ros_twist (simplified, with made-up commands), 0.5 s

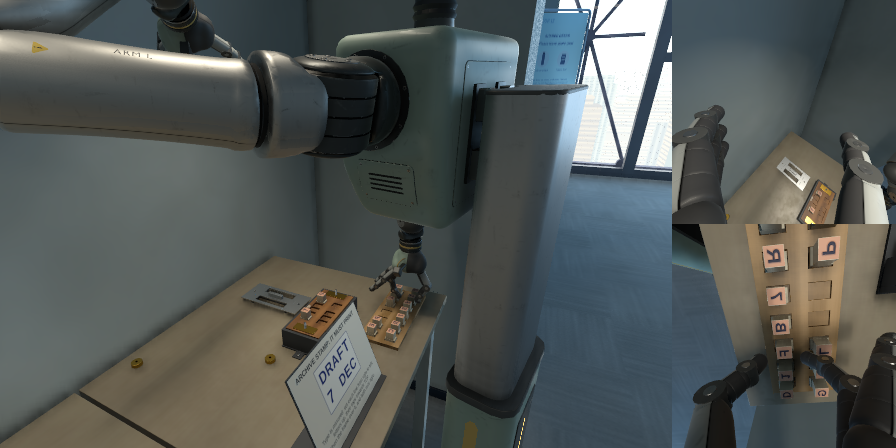R 189 -224 839, -1 0 -100, 98 19 -1, 37, tips 0 -28 145, 23 101 131, 0 27 146, -23 102 129. L 492 136 1457, 67 -60 -43, -67 -74 -1, 126, tips 0 76 145, 23 -74 147, 0 -74 147, -23 -74 147. Base. Camera -237 598 1423, 59 -71 -37, -77 -63 -3

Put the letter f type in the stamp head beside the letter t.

right_twist: {linear: {x: -0.002, y: 0.004, z: -0.044}, angular: {x: 0.00, y: 0.00, z: 0.02}}
right_gripper: {position: 0.014}
right_thumb: {thumb_x: 0.000, thumb_y: 0.021, thumb_z: -0.004}
right_index: {index_x: 0.000, index_y: -0.006, index_z: 0.003}
right_middle: {middle_x: 0.000, middle_y: -0.029, middle_z: -0.006}
right_ring: {ring_x: 0.000, ring_y: -0.006, ring_z: 0.006}
left_twist: {linear: {x: 0.000, y: 0.000, z: 0.000}, angular: {x: 0.00, y: 0.00, z: 0.00}}
left_gripper: {position: 0.126}
left_thumb: {thumb_x: 0.000, thumb_y: 0.000, thumb_z: 0.000}
left_index: {index_x: 0.000, index_y: 0.000, index_z: 0.000}
left_middle: {middle_x: 0.000, middle_y: 0.000, middle_z: 0.000}
left_ring: {ring_x: 0.000, ring_y: 0.000, ring_z: 0.000}
cmd_vel: {linear: {x: 0.000, y: 0.000}, angular: {z: 0.000}}
